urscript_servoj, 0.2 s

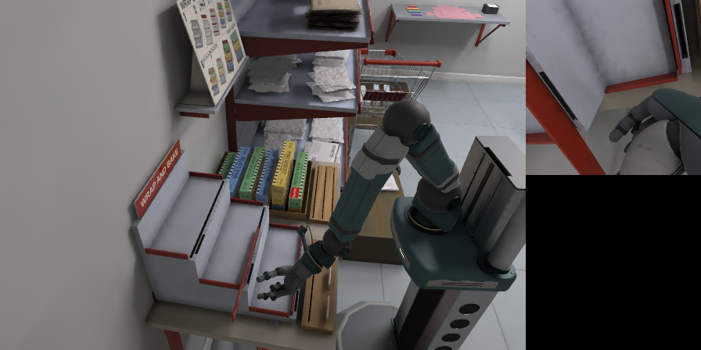R joints -26 30 135 -40 -170, 555 223 1006, 94 35 3, -2 14 -99, 31, tips 15 15 124, 15 79 125, 7 44 74. Torso joints 689. Base. Camera 521 791 1845, 4 -78 -62, -100 -4 -1
servoj([-0.4613, 0.5240, 2.3479, -0.6957, -2.9719])
rq_move(172)
set_thumb([0.015, 0.015, 0.124])
set_index([0.015, 0.079, 0.125])
set_middle([0.007, 0.044, 0.074])
set_torso([0.689])
set_base([0.000, 0.000, 0.0000])

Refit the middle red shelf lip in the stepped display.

servoj([-0.4662, 0.6037, 2.2578, -0.6934, -2.9774])
rq_move(171)
set_thumb([0.015, 0.015, 0.125])
set_middle([0.007, 0.044, 0.073])
set_base([0.000, 0.000, -0.0004])
